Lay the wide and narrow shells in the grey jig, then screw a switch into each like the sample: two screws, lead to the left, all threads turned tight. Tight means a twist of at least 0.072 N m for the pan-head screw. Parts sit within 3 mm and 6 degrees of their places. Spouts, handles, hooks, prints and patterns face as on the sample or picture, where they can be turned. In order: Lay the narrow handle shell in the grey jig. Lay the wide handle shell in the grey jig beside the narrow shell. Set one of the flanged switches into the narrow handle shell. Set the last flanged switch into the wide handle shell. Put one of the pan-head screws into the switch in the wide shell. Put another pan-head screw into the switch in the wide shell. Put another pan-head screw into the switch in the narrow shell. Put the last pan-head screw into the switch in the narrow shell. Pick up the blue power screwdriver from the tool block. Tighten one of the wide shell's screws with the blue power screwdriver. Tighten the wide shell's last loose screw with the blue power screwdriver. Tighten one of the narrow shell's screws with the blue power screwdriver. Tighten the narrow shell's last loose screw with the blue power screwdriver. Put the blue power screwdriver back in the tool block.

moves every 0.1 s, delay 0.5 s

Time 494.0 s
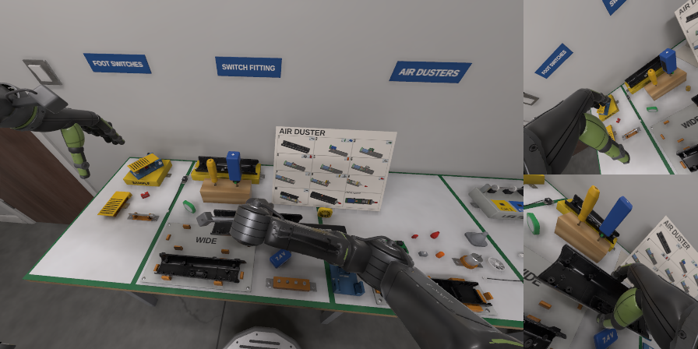C545 R492630326502600503509497599065t515508624i523588625m506587625r490542556l478542551e565606289 L408569337500600500492500400096t515512623i521394624m504394625r487393622l472396602e370538249

B500534501
B500527501
B500520500
B500513500
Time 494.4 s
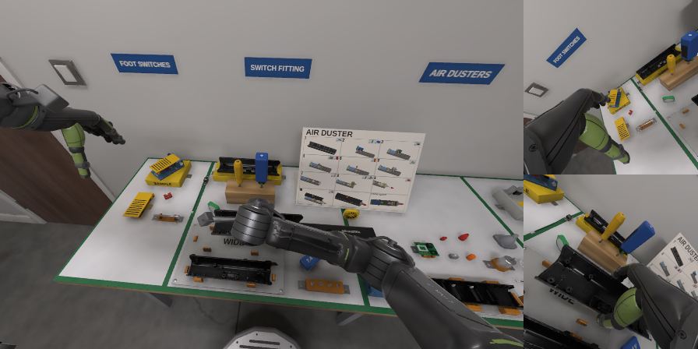C545 R493630326502600503510497599065t515508624i523588625m506587625r490542556l478542551e563606289 L409569337500600500492500400096t515512623i521394624m504394625r487393622l472396602e368537249

hold
hold
hold
R501507498 B500501500
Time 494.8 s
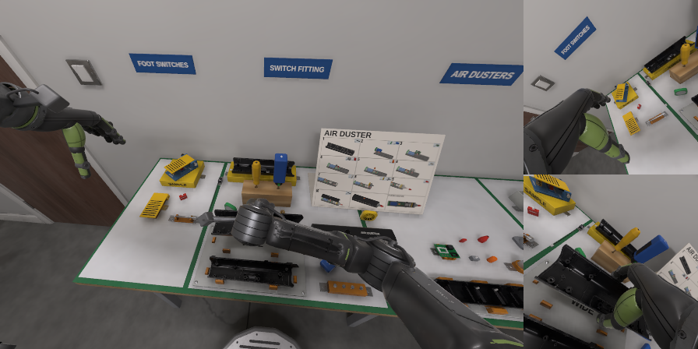C545 R494630326502600503510497599065t515508624i523588625m506587625r490542556l478542551e565606289 L409569336500600500492500400096t515512623i521394624m504394625r487393622l472396602e370537249

R500515497
R500521496
R501522496500499500500
R503519497
